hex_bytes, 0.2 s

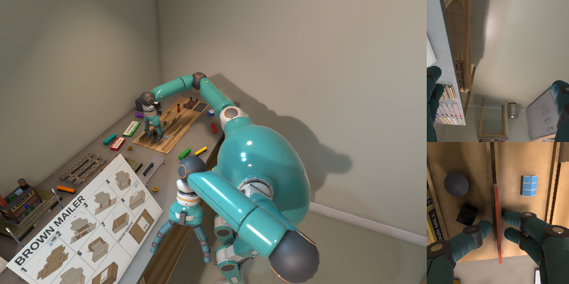R -263 838 1049, 8 100 -3, 92 -9 -38, 13, tips 0 -16 145, 12 15 147, -12 15 147. L -47 659 334, -9 88 -47, 98 -1 -20, 126, tips 0 75 145, 12 -74 147, -12 -74 147. Base. Camera 866, 4 63 78, 100 -6 0

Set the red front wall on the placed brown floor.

800800800800800800E7280081C7FF8007EC7FC8007DF7FF800800800800800800000800800800800800800800800800800800800
